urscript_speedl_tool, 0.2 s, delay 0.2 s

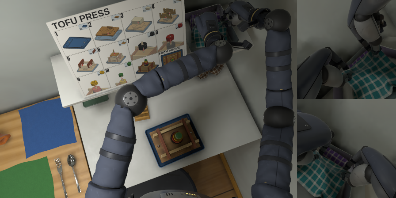R 299 749 545, -25 96 13, -32 -21 92, 0, tips 15 39 124, 16 54 125, 7 44 66, -10 41 59, -22 40 53. L 215 749 525, -10 89 45, 5 45 -89, 0, tips 15 -40 124, 17 -55 126, 7 -44 66, -10 -42 59, -22 -41 53. Base. Camera 1180, 1 96 30, 100 -1 0

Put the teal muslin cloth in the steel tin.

speedl(in_tool([-0.018, 0.035, 0.043, 0.00, 0.00, 0.00]), a=5) # right
rq_move(255) # right
set_thumb([0.000, 0.000, 0.000]) # right
set_index([0.000, 0.000, 0.000]) # right
set_middle([0.000, 0.000, 0.000]) # right
set_ring([0.000, 0.000, 0.000]) # right
set_little([0.000, 0.000, 0.000]) # right
speedl(in_tool([0.002, -0.021, 0.052, 0.00, 0.00, 0.00]), a=5) # left
rq_move(255) # left
set_thumb([0.000, 0.000, 0.000]) # left
set_index([0.000, 0.000, 0.000]) # left
set_middle([0.000, 0.000, 0.000]) # left
set_ring([0.000, 0.000, 0.000]) # left
set_little([0.000, 0.000, 0.000]) # left
set_base([0.000, 0.000, 0.00])
